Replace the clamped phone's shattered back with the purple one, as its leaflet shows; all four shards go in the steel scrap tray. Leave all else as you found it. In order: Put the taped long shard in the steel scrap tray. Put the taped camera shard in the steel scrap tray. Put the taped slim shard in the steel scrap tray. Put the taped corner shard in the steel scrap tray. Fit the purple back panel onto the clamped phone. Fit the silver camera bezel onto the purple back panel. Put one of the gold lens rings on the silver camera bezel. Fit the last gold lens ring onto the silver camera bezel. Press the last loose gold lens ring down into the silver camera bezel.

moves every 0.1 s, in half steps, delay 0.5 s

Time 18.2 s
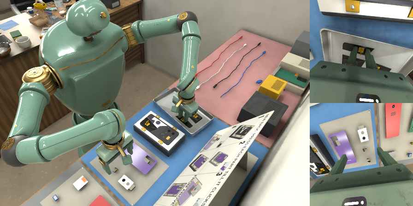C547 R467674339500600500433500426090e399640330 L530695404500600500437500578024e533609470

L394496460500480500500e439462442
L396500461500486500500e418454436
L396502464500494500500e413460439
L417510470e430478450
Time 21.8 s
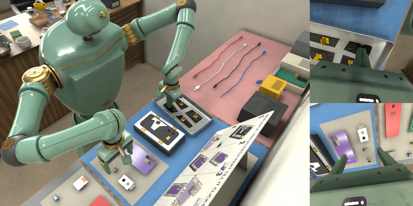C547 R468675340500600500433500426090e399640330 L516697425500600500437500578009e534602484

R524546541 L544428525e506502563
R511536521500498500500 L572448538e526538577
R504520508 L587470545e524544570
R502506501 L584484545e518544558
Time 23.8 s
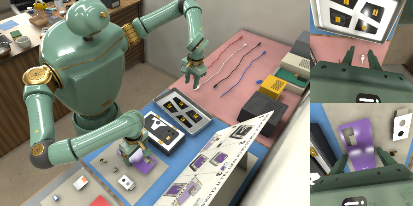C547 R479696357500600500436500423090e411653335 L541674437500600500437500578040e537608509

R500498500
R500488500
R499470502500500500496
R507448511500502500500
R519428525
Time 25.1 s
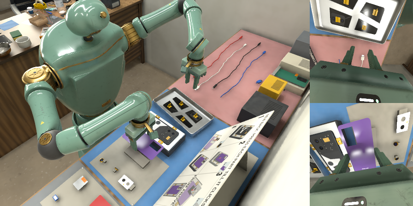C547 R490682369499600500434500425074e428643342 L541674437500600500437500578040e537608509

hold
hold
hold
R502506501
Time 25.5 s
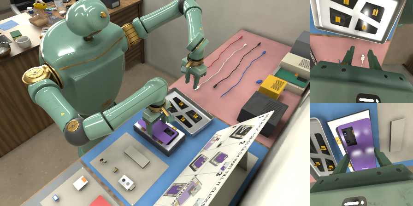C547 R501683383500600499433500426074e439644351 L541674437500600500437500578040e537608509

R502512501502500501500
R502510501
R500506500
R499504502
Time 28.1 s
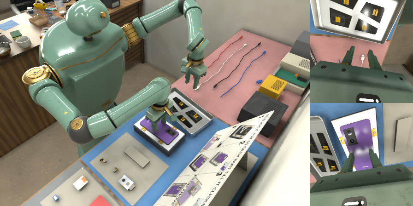C547 R503684384499600500433500426044e440644351 L541674437500600500437500578040e537608509

hold
R495488493
R486472482
R471472452
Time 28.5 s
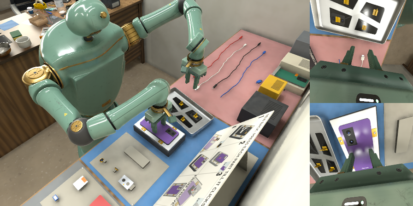C547 R502686384500600500433500426044e439645351 L541674437500600500437500578040e537608509

R455482424500498500500
R446492407
R444500403500498500500
R442502402500496500500
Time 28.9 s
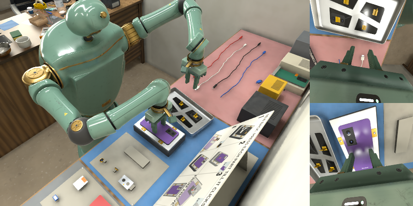C547 R502684383500600500433500426044e438643350 L541675437499600500437500578040e537608509

R442502402
R442502399499498502500
R443506404499498502500
R448518411500498500500
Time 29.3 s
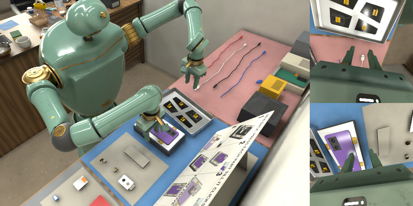C547 R492681366501600500434500425044e423641339 L541674437499600500437500578040e537608509

R453532420500498500500
R471540452
R488540483e488528499
R497524498
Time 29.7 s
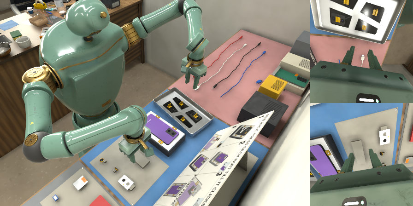C547 R479682344500600500436500424044e407640332 L541674437500600500437500578040e537608509

hold
hold
hold
R502510501499500502500
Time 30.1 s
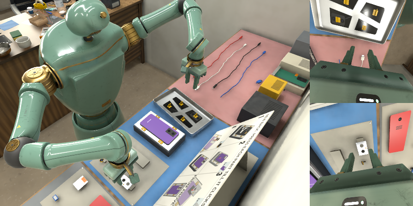C547 R471690330500600501436501423044e399644330 L541674437500600500437500578040e537608509

R503520502
R500520503500502500500
R499512502
R499506502
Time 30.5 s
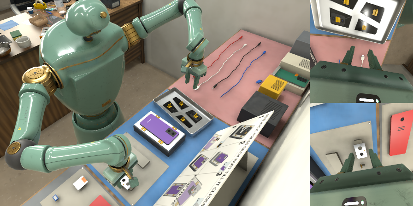C547 R471692330500600500436500423044e398645330 L541674437500600500437500578040e537608509

hold
hold
hold
R500498500500500500486
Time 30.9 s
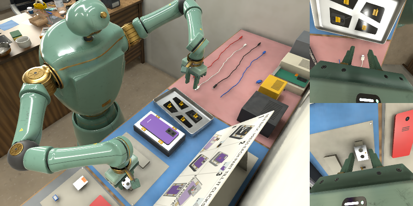C547 R471696330500600500436500423044e399647331 L541674437500600500437500578040e537608509

hold
hold
hold
R497490500
R499476502500500500496
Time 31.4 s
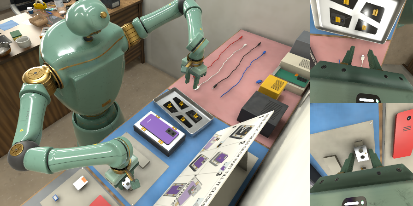C547 R471696330500600500436500423038e399648331 L541674437500600500437500578040e537608509

R504456508
R514434518
R532436537
R552458561
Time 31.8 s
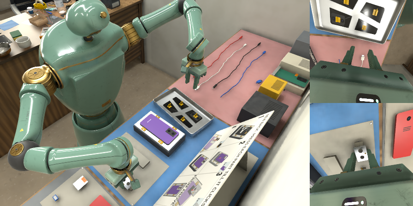C547 R471695330500600500436500423033e399647331 L541674437500600500437500578040e537608509

R566480575500502500500
R570494580
R570498580498502499500
R570498580498504499500
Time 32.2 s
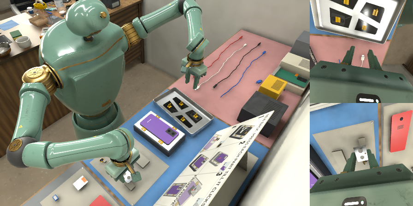C547 R475684334500600500436500423033e404640331 L541674437500600500437500578040e537608509

R570498583e577508548
R570500583501502498500
R566502577
R564500573
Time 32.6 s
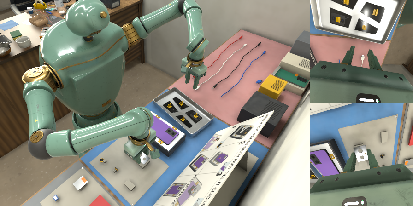C547 R490681351499600500435499424033e420639338 L541674437500600500437500578040e537608509

R553504562
R535510543
R518510522
R508504506
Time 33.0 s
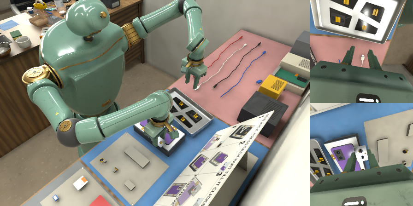C547 R506681369499600500433499426033e438639349 L541674437500600500437500578040e537608509

hold
hold
hold
R497506500
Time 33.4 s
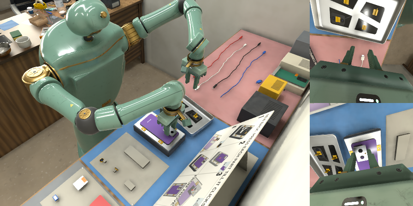C547 R514683378499600500433500426033e446640358 L541674437500600500437500578040e537608509

R499512502500502500500
R500512500
R500508500
hold
hold
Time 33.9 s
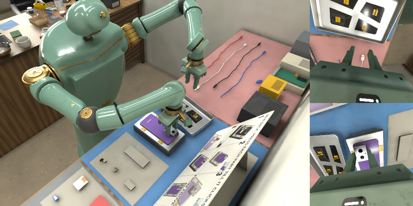C547 R515683378500600500433500426033e446640358 L541674437500600500437500578040e537608509

R499500502500500500514
R499500502500500500509
hold
hold
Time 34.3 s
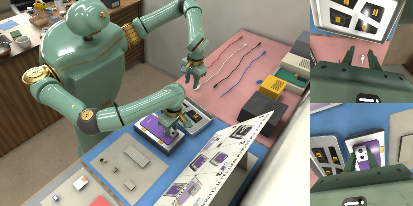C547 R515686378500600500433500426033e446641358 L541674437500600500437500578040e537608509

R499498502
R499490502
R497482500
R498486499
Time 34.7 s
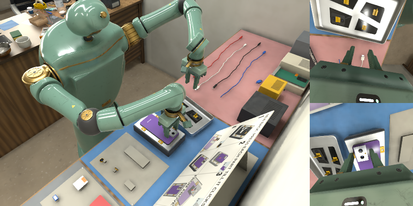C547 R515686378500600500432500426042e446641358 L541674437500600500437500578040e537608509

R500494500
hold
hold
R497498500500500500483
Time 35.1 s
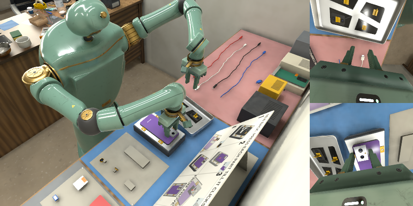C547 R515685379500600500433500426042e446640358 L541674437500600500437500578040e537608509

hold
hold
hold
R500500500
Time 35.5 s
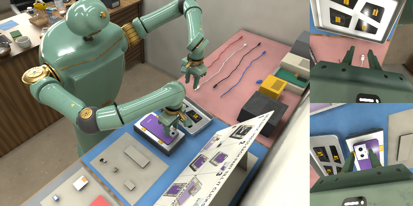C547 R515684378500600500433500426042e446640358 L541674437500600500437500578040e537608509

R499506502
R499510502
R500510500
R500510500
hold
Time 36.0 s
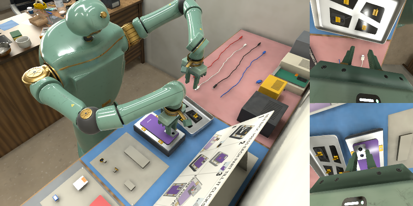C547 R515684378500600500433500426025e446640358 L541674437500600500437500578040e537608509

hold
hold
R490490497
R475474493
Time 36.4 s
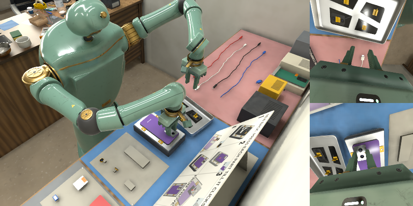C547 R515685379500600500433500426025e446641358 L541674437500600500437500578040e537608509

R444472481501498498500
R414484471500494500500e432508431
R397496463500490500500
R394500460500488500500
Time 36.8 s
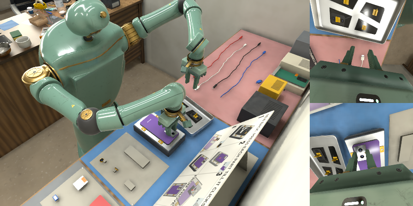C547 R514685378499600500433500426025e446641358 L541674437499600500437500578040e537608509

R391502461500486503500
R388502461500486503500
R388502461500484503500
R390502462500484503500
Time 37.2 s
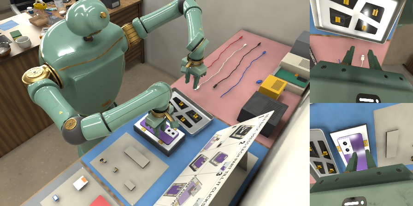C547 R497681372501600500436500423025e432641344 L541674437499600500437500578040e537608509

R388502461500486503500
R391506461502488501500
R402524464502490501500
R418544471500492503500
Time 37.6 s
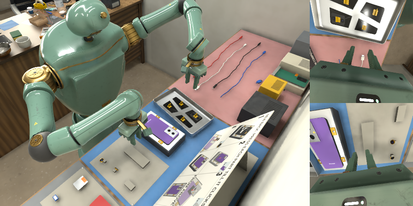C547 R473682364501600499445500417025e409642333 L541674437499600500437500578040e537608509

R452550483
R482544494
R496526499
hold
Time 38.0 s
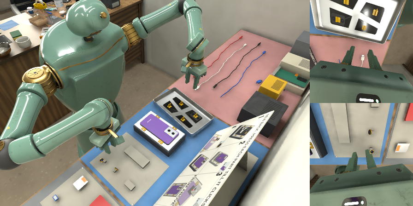C547 R448686355501600500453501412025e384643329 L541674437500600500437500578040e537608509

hold
hold
R502510501
R502522501
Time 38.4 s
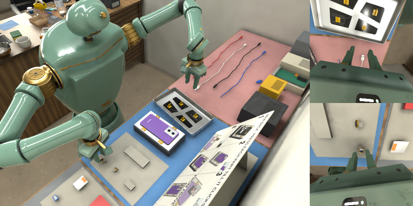C547 R444694353500600500454500411025e376647330 L541674437499600500437500578040e537608509

R500520500
R500514500
R500506500
hold
hold
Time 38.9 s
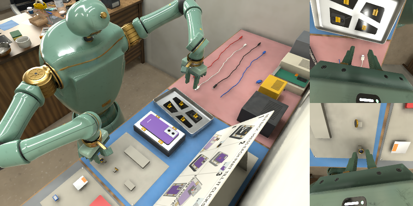C547 R444695353500600500454500411025e376648330 L541674437500600500437500578040e537608509

R499500502500500500488
hold
hold
hold
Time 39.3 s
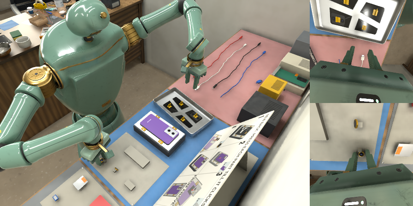C547 R444698353500600500454500411025e376649330 L541674437500600500437500578040e537608509

R499496502500500500496
R499484502
R500466500
R510440503
R524426509500502500500
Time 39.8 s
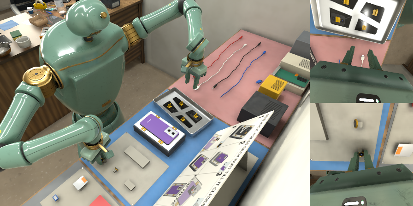C547 R444698353500600500454500411016e376649330 L541674437500600500437500578040e537608509

R551440519500506500500
R582462529500510500500
R598484534500512500500e609500510
R602494535500512500500e610506518
